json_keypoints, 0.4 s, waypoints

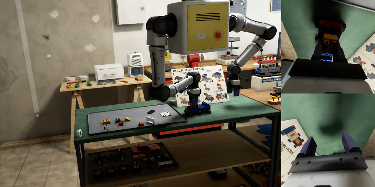R 140 -400 923, 0 0 -100, -98 19 0, 77. L 159 -76 905, 0 0 -100, 98 -19 0, 31. Camera -1247 892 1436, 89 -37 -26, -40 -92 -6
{"right": {"points": [140.2, -400.2, 1042.5, 187.9, -409.2, 922.5, 92.6, -391.2, 922.5]}, "left": {"points": [159.1, -76.5, 1024.7, 184.2, -81.2, 904.6, 133.9, -71.6, 904.7]}}

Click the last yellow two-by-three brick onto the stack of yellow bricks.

{"right": {"points": [140.2, -400.2, 1042.3, 187.8, -409.2, 922.3, 92.6, -391.2, 922.3]}, "left": {"points": [159.2, -76.2, 1031.7, 191.5, -82.5, 911.7, 126.5, -70.1, 911.8]}}
